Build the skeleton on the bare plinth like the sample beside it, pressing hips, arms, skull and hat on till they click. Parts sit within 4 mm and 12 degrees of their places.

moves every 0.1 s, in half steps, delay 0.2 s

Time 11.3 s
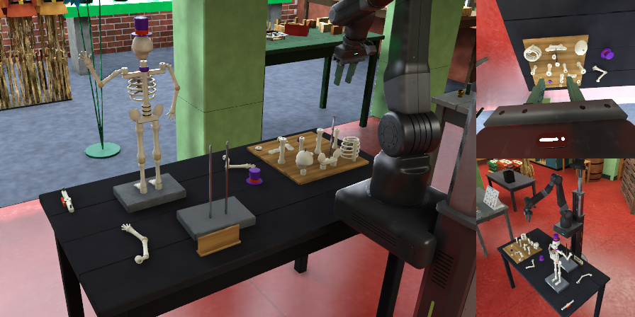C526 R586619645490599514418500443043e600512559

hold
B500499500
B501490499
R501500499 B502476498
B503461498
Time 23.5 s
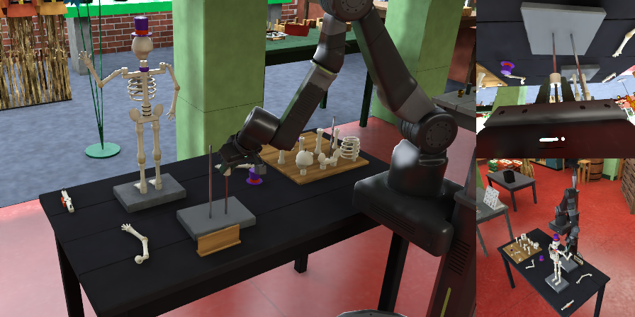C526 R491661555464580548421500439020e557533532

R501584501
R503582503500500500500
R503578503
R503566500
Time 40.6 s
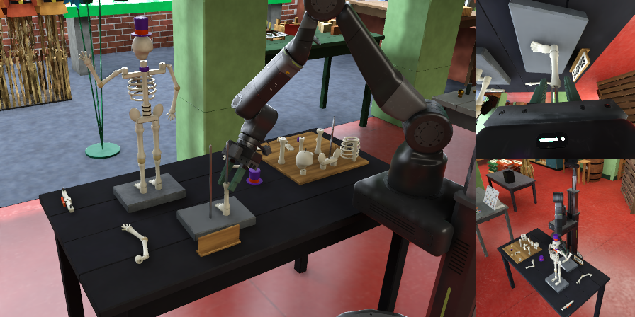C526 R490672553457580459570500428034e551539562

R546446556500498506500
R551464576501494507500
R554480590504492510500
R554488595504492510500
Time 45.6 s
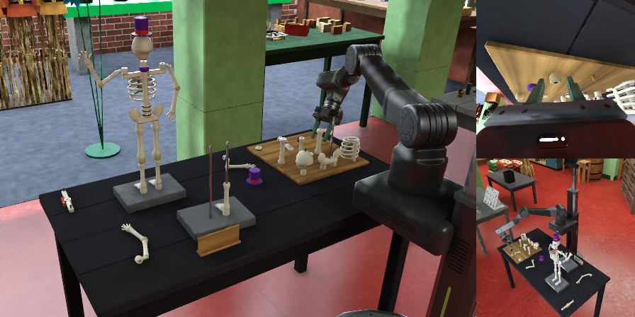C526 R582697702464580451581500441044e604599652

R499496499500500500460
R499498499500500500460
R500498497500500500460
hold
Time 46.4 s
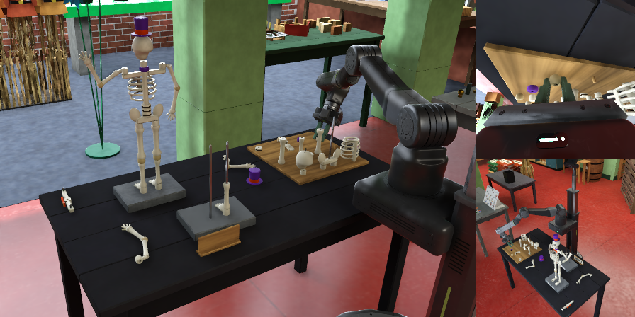C526 R582697702464580452581501441021e604600652

hold
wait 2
R494470491501500499500
R488446481503498497500
R468438461506496494500
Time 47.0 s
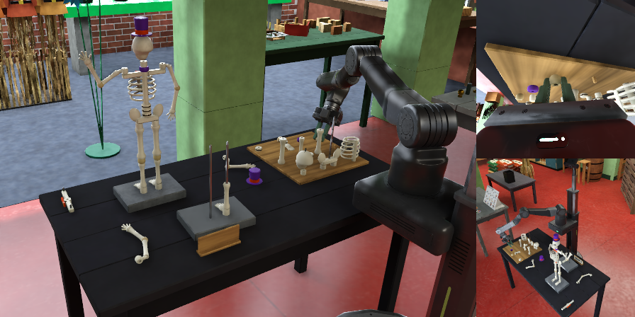C526 R581697702464580452581500441021e604600652

R450448440507494493500
R437450427509492492500
R436450423509492489500
R436450423509492489500
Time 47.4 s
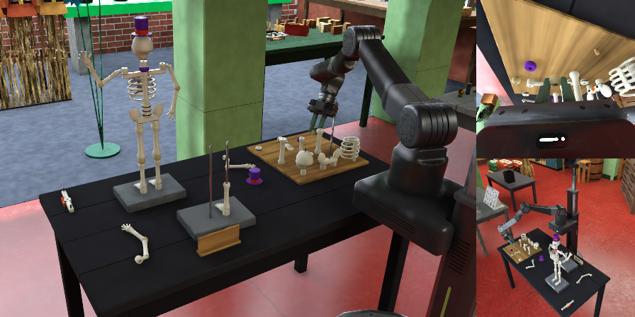C526 R575687695468583454582500443021e599583646

R436450423507492490500
R436450420507496490500
R439452417509498489500
R443456416509502486500
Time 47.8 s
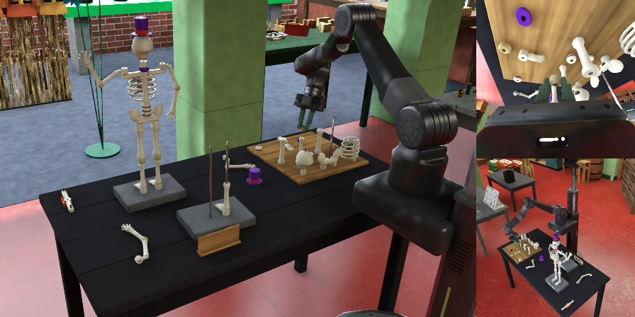C526 R559675677478588458585497448021e588564634

R444460414509506483500
R447462412509510480500
R450466406509516480500
R453470403509520483500
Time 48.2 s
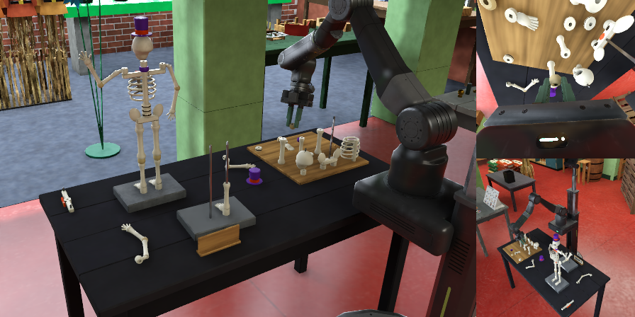C526 R547666659487593465583491445021e580549618

R456470403507520485500
R455468402504516490500
R453468400501510496500
R452466402496506501500
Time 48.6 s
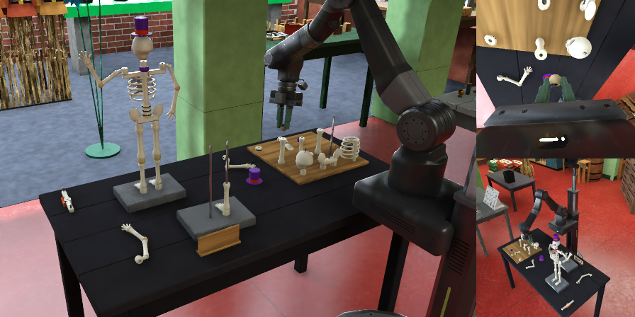C526 R537660639494596472573485433021e574538601

R452464402494502506500
R450462403491496508500
R449462402491494511500
R447462403490492513500
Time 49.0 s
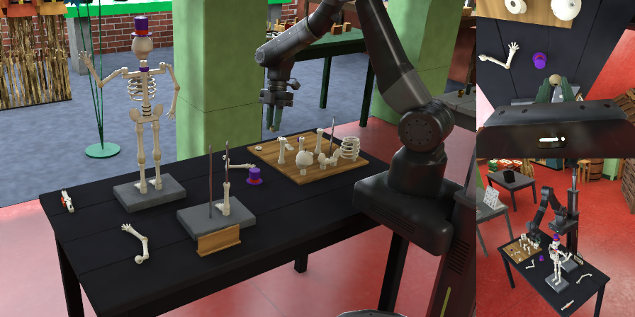C526 R526653617492595470571485431021e573531587

R449462402490492515500
R449460402490492515500
R447458403490490515500
R447460403490490515500
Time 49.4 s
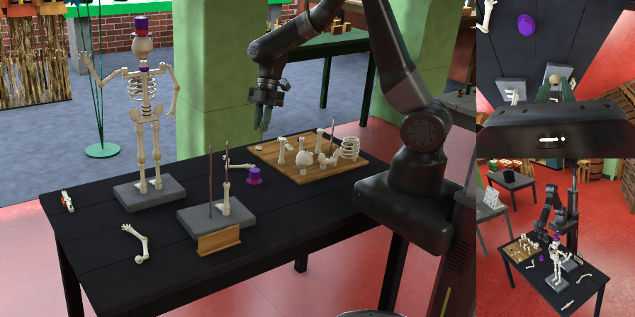C526 R515645596485592464576487436021e574526575

R447460403490492518500
R447460403490492518500
R449458405491492517500
R450460406491492517500
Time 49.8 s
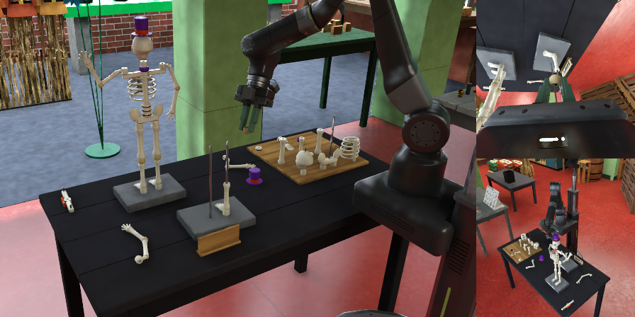C526 R503637576477587456581492442021e575522566

R453464412491492517500
R464482432493494513500
R477500456496496507500
R489506480499498504500
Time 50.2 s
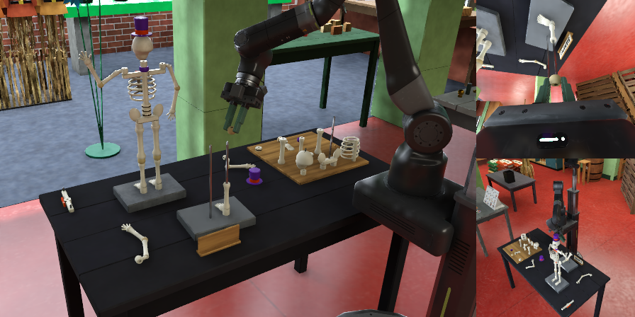C526 R492629556471582450585499448021e576521558

hold
R503498500
hold
hold
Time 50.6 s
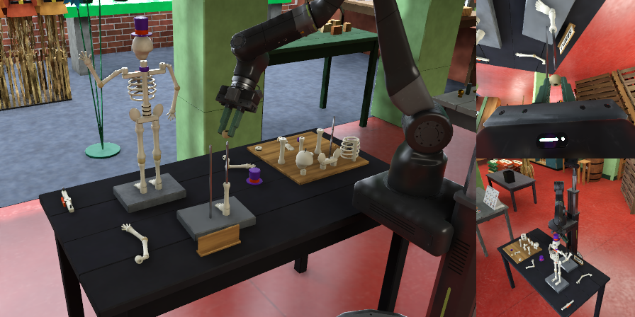C526 R490630552469580449586500449021e575521557

hold
R506500503
R507500504
hold
hold
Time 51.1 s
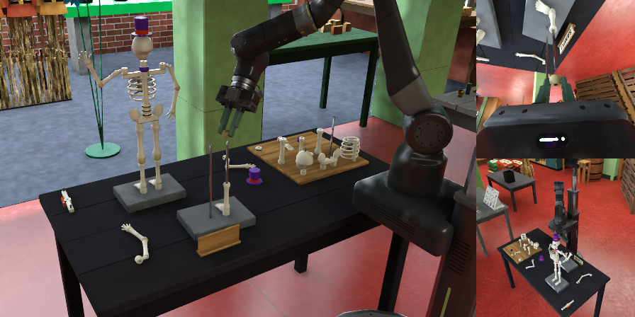C526 R490630552469580449586500449021e575521557

hold
R504508499499500501500
R506518497
R506524497
R504524499
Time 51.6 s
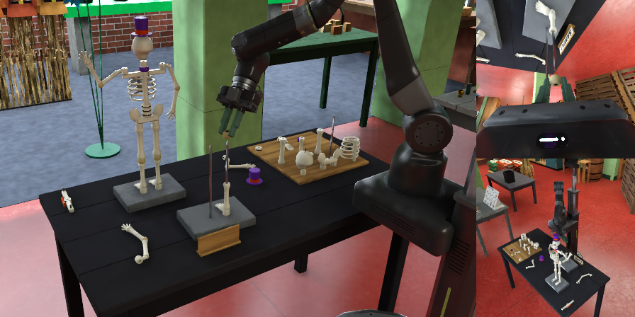C526 R490631552469580449586500449021e574522557

R503536500
R503554500
R503572500
R503580500
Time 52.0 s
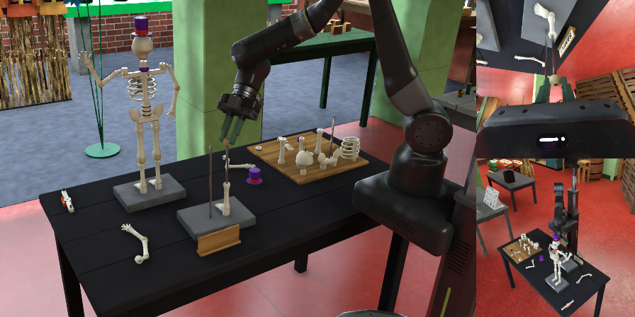C526 R491637552469580448586500449021e571524558

R503586500
R503584500
R503572500
R503554500
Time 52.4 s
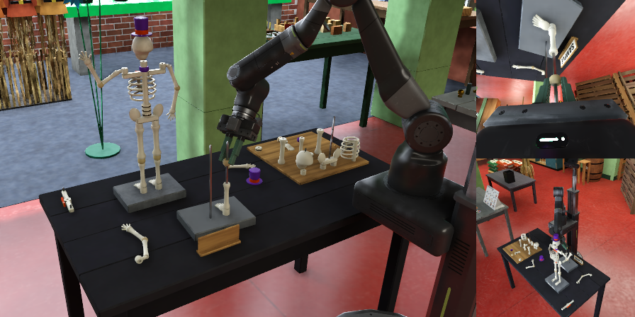C526 R491654552469580448586500449021e560531561

R503530500
hold
hold
hold
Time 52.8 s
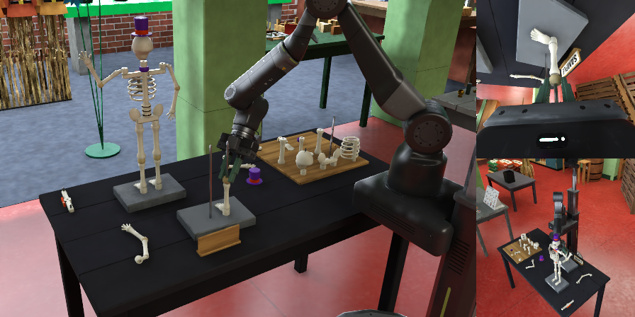C526 R491666552469580448586500449021e552538563

hold
R501498499500500500516
hold
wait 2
R503498500
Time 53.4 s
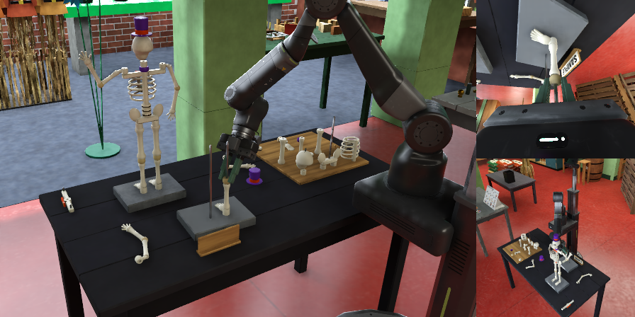C526 R491666552469580448586500449021e552538563

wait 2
R514474517
R526454539
R543462561
R554484576500498500503
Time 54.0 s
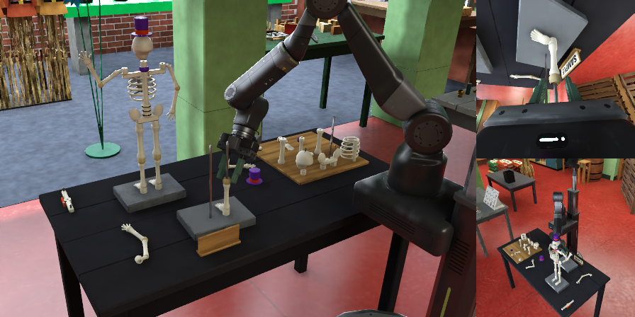C526 R491665553469580448586500449037e554537563

R563496584500496500500
R565500587500496500500
R565502587500496500500
R565504587500496500500
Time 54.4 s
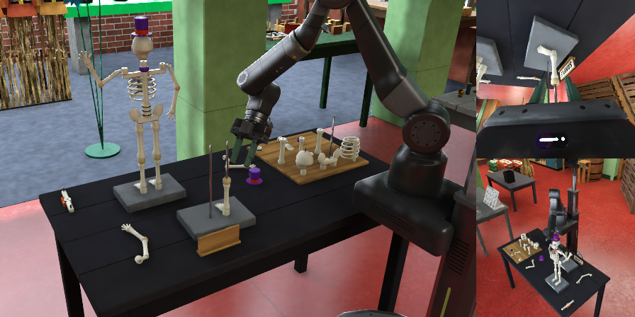C526 R502660569470580448586500450037e561533572

R567504589500496500500
R567502589500496500500
R565502587500496500500
R565502587500496500503
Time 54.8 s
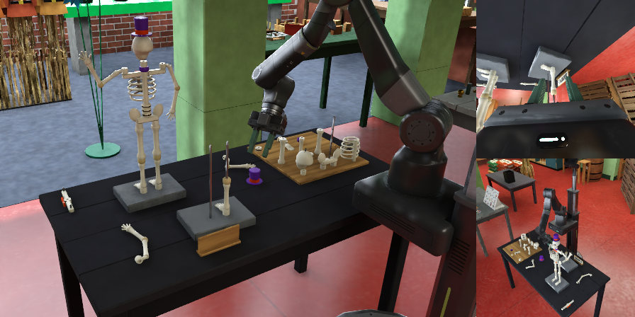C526 R515661588471579447588500452040e567533584

R565502587501496499500
R565502587501496499504
R564502586
R564502588500496500500
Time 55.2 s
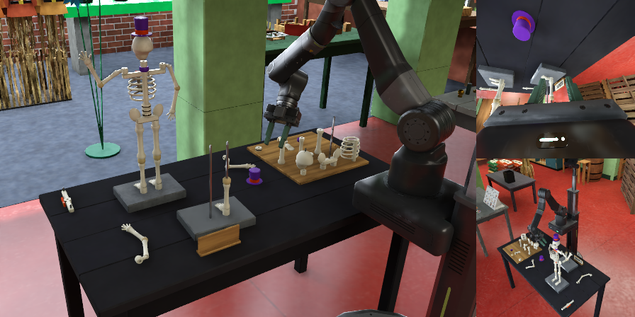C526 R529661607472579446589500455040e573535596

R564504588
R564504586500496500500
R564502586501496499500
R564502586501496499503
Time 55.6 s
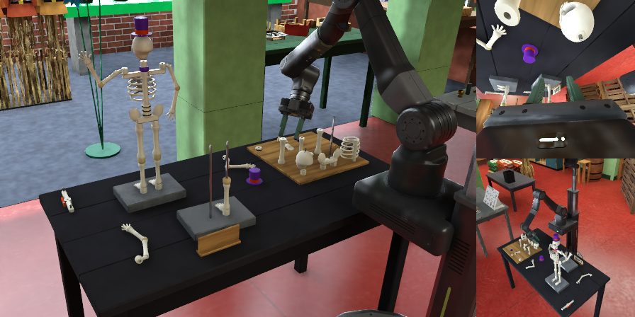C526 R543662626474579445590500457044e580539607

R564502586500496500500
R564504586500496500504
R564504588500496500500
R563502587
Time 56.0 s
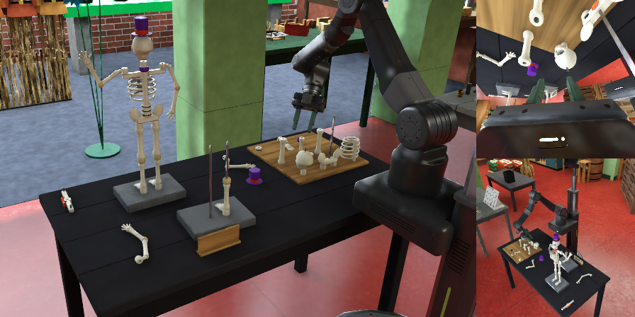C526 R557663645476579444591500460044e587545618

R561502583501496501500
R557502576
R546502561501498499500
R535500544501498499503
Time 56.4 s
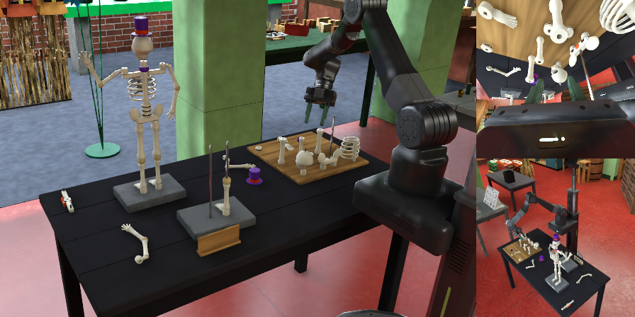C526 R570663664477579444593500462048e594553629

R518500521
R506500506
hold
R499498496500500500503
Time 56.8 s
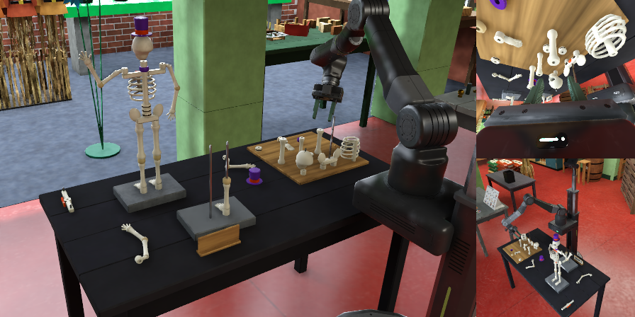C526 R578664674478580444593500464048e598559634

R500498497
hold
hold
hold
hold
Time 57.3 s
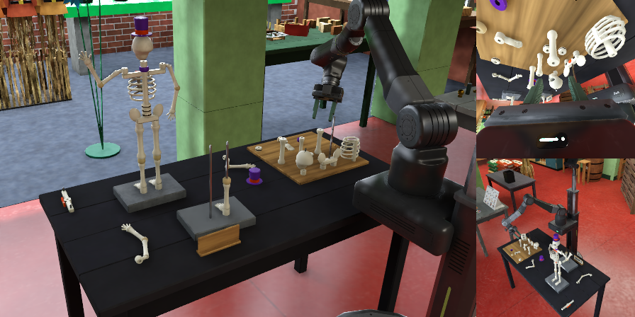C526 R578664675478580444593500464051e598559634

hold
R496498496
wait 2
R500498497
hold
R500500497
R500518497
R501540499
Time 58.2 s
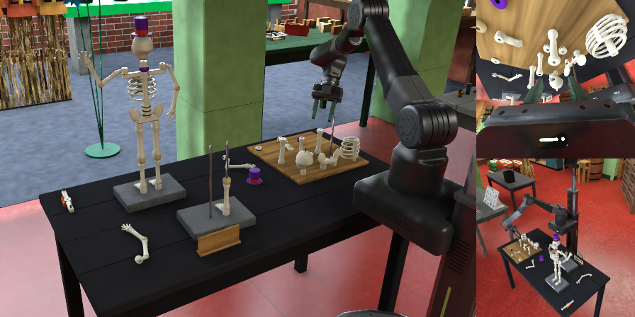C526 R577664674478580444593500464051e598559634

R501550499
R501548499
R501540499
R501534499
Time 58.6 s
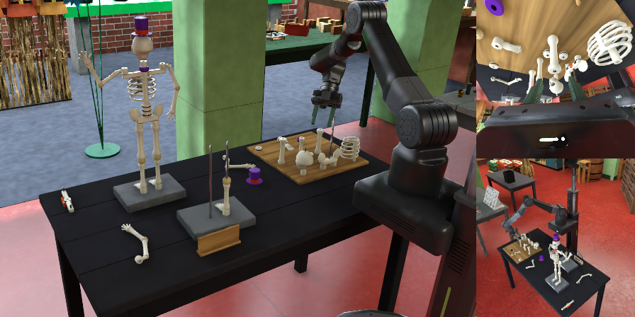C526 R577671674478579444593500463051e597563637

R500520497
hold
hold
R499498499501500499460
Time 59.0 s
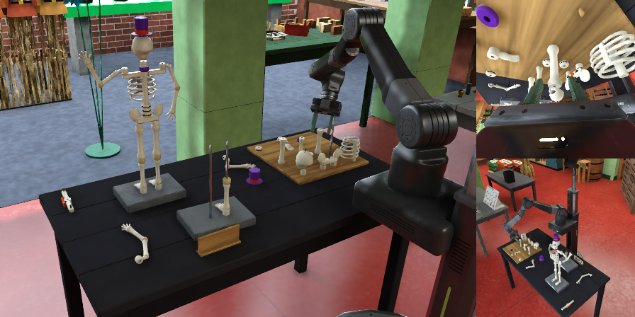C526 R578678674478579444593500464051e596568639

R499498499501500499460
R500498497500500500460
hold
R501498499500500500468
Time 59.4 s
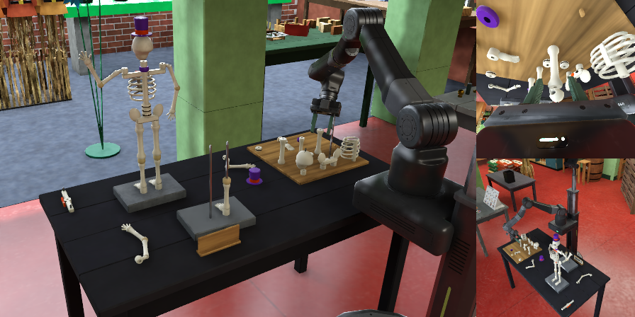C526 R577678674478580444593500464051e596568639

hold
hold
hold
hold
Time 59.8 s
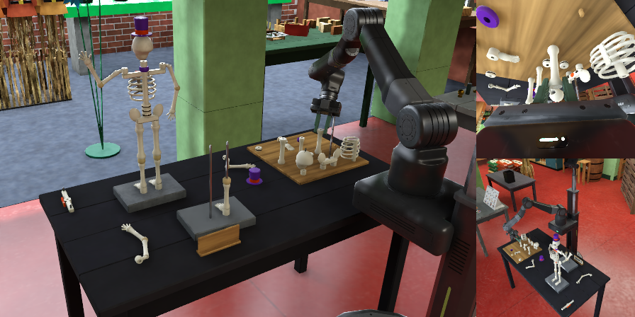C526 R578678674478580444593500464026e596568639

hold
R500470497
R497442494
R492430483500496500500
R481434466499490501500
R467436446497486503500
R454438427496482504500
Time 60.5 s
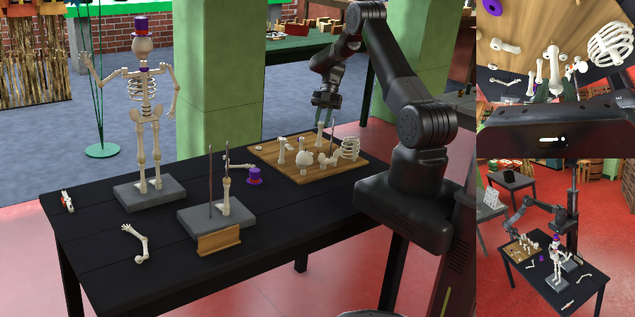C526 R577669673479580444593500464026e596561635

R450438417496480507500
R450438417496478507500
R450438417494478506500
R450440417494480506500
